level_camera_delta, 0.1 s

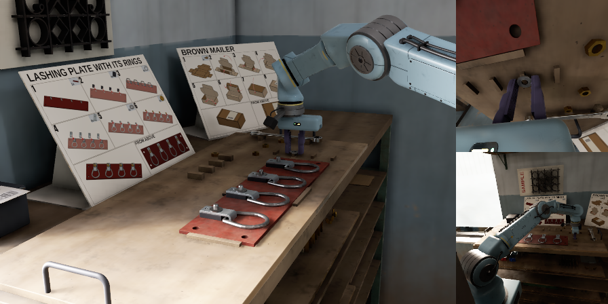R 154 337 1258, 1 100 1, -91 1 42, 23. Base. Camera 1187, 0 26 96, 100 2 0

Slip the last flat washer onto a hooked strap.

R498479497500497500477 B500500500
